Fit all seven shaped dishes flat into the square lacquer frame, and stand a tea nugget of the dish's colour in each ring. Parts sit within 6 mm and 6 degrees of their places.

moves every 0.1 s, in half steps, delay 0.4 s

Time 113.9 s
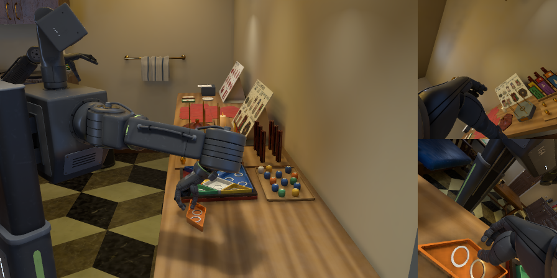C518 R481647516503600499400503507014t512526605i520552605m505553605r492534555l482533550e506576449 L370557644557576530433564464081t513510603i518411604m503410605r489410602l476412586e292589584

hold
Rt500503500i500498500m500497500
Rt500506500i500496500m500495500
Ri500496500m500495500
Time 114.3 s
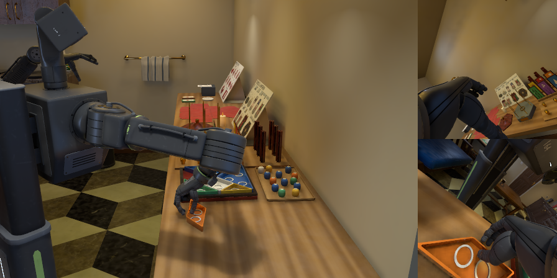C518 R481650516503600499400503507014t512526605i520552605m505553605r492534555l482533550e506577450 L370557644557577530433564464081t513510603i518411604m503410605r489410602l476412586e292589584

Rt500506500i500495500m500495500
Rt500505500i500495500m500495500
Rt500505500i500495500m500495500
Rt500503499i500498500m500499499
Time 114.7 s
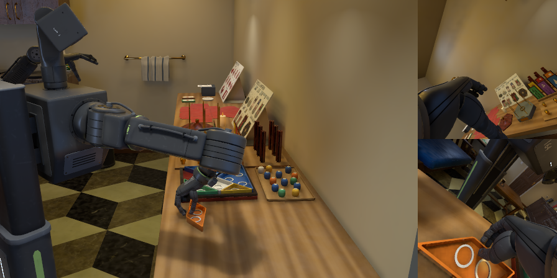C518 R481651516503600500400503507007t512530605i520550605m505549605r492534555l482533550e506577450 L370557644557576530433564464081t513510603i518411604m503410605r489410602l476412586e292589584

Rt502515494i499494497m499494496r500500499l500500499
Rt503527486i497489494m499488492r500500497l500500498
Rt505533481i496485492m499484491l501500498
R498496500r500500498l501501498
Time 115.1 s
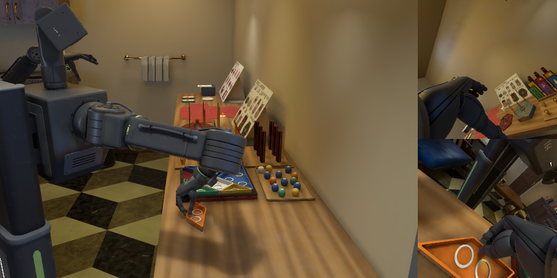C518 R481650516503600500400503507000t512533606i520546606m505545606r492534555l482533550e506577450 L370557644557576530433564464081t513510603i518411604m503410605r489410602l476412586e292589584

R498482500m499484491r500500498l501501498
R498464502r500500498l500500498
R496442514500498500500r500500498l500500498
R491426535500494500500
R481428568500486500500r500500498l500500498
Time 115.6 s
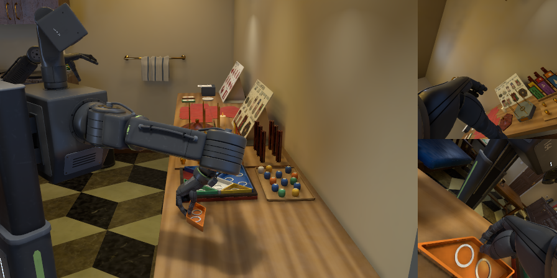C518 R481651516503600500400503507000t513535604i522544605m505545605r492534553l482533548e506577450 L370557644557577530433564464081t513510603i518411604m503410605r489410602l476412586e292589584

R473440593500480500500e529488602
R470462603500478500500e527488624
R471480595500480500500i493486493r500501499l500501499
R479494568
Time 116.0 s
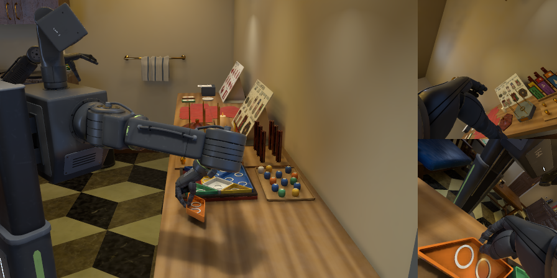C518 R480642518503600500400503506000t513535605i523544605m505545605r492534550l482533545e507575450 L370557644557576530433564464081t513510603i518411604m503410605r489410602l476412586e292589584

R488496541502492500500
hold
Rm499484490r500501499l500501499
hold
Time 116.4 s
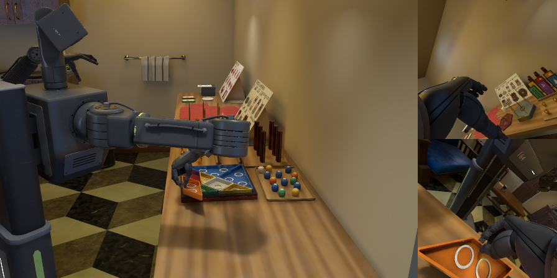C518 R476635534503600499400503494000t513535605i523544604m505545605r492534549l482534544e511573468 L370557644557577530433564464081t513510603i518411604m503410605r489410602l476412586e292589584

hold
Ri493485492r499501499 B501501500
B507506500
B517515500
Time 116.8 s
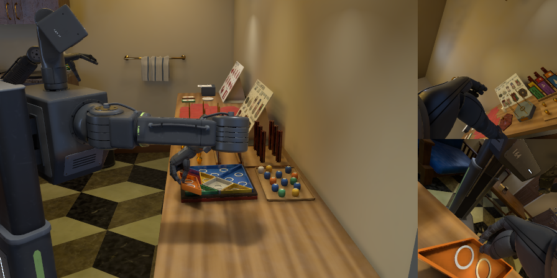C518 R474634540503600500400503491000t513535605i523543604m505545605r492535548l482535543e511574475 L370557644557576530433564464081t513510603i518411604m503410605r489410602l476412586e292589584

B528525501
B536533501
B541537501
B541537501
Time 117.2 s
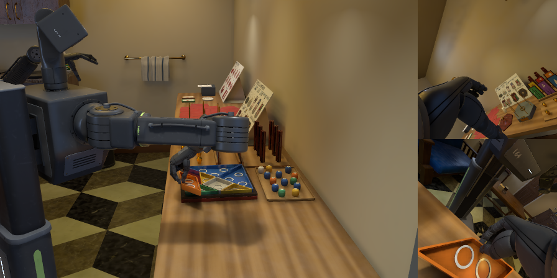C518 R474634540503600501400503491000t513535605i520544605m505545605r491536547l482535542e511574476 L370556645557576531433565464081t513510603i518411604m503410605r489410602l476412586e292589586

B537533501
B529526501
B519517500
Rt506532481i496485492m499485491
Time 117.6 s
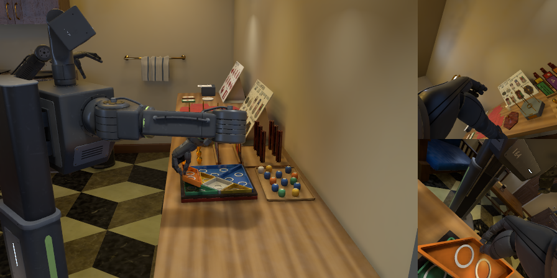C518 R474635561503600500400503491000t513535605i520544605m505545605r491536547l481535542e511574496 L369557665557577530433564463081t513510603i518411604m503410605r489410602l476412586e292589605

hold
hold
hold
hold
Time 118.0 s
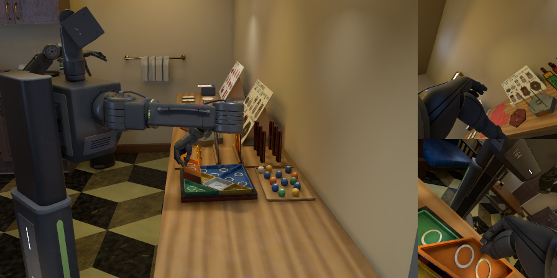C518 R474635579503600500401503490000t513535605i520544605m505545605r491536547l481535542e511574513 L369557683557577530433564463081t513510603i518411604m503410605r489410602l476412586e291589622

hold
hold
hold
hold
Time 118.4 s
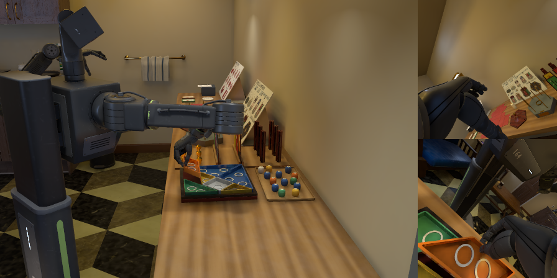C518 R474634578503600501400503491000t513535604i520545605m504545605r491536547l481535542e511574513 L369556681557576531433565464081t513510603i518411604m503410605r489410602l476412586e291589622

hold
R500500500
hold
hold
